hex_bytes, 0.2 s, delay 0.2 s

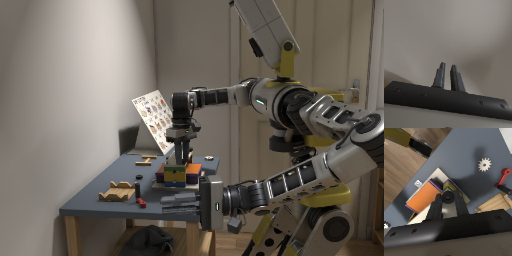R -43 397 1301, 0 100 0, -63 0 -77, 27. L -62 342 783, -99 0 -12, 0 -100 0, 13. Base. Camera 511, -1 21 98, 100 2 0

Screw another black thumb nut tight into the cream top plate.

7FE7FA802807801DB5FFF800800800800800800E17800800800
